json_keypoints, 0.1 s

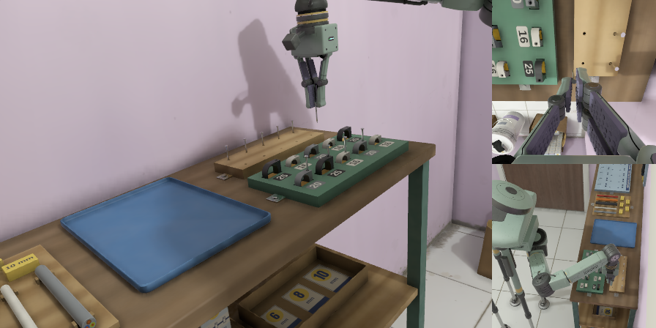R 663 -147 100, 0 0 -100, 100 1 0, 5. Base. Camera 150 525 268, 71 -62 -33, -68 -72 -13
{"arm": {"points": [663.0, -147.3, 219.9, 651.1, -147.4, 99.8, 675.6, -147.3, 99.9]}, "base": [0.0, 0.0, 0.000]}

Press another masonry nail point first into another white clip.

{"arm": {"points": [610.1, -155.4, 221.9, 600.0, -155.3, 101.9, 620.1, -155.2, 101.9]}, "base": [-0.1, -0.1, 0.000]}
